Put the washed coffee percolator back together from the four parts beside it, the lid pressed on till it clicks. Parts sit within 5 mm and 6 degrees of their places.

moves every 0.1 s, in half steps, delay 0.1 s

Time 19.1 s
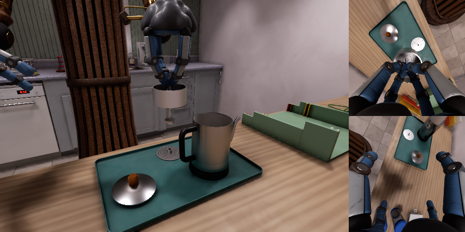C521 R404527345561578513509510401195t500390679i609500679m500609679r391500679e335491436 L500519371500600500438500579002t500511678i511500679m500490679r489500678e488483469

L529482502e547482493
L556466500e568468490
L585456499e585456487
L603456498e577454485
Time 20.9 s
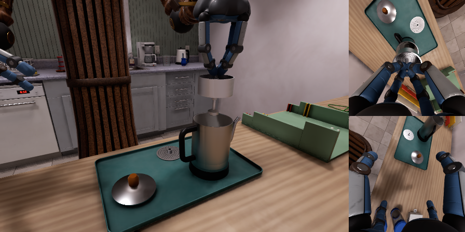C521 R404527345561578513509510401195t500390679i609500679m500609679r391500679e335491436 L528513370500600500438500579002t500511678i511500679m500490679r489500678e509473468

L499514503
L499532503
L498546504
L498552501500500500500
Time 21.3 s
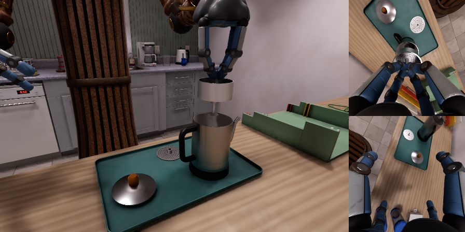C521 R404527345561578513509510401195t500390679i609500679m500609679r391500679e335491436 L528517370499600500438500579002t500511678i511500679m500490679r489500678e508475469

L498560501
L499564503500500500500
L498566504
L498564504
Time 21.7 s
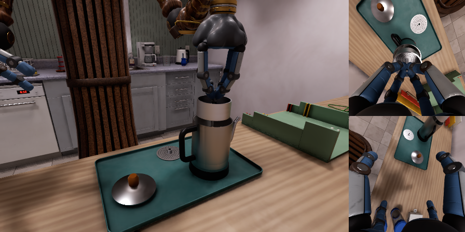C521 R404527345561578513509510401195t500390679i609500679m500609679r391500679e335491436 L528531370499600501438499579002t500511678i511500679m500490679r489500678e505477471

L499556503
L499548503e501500497
L498540501
L499532503
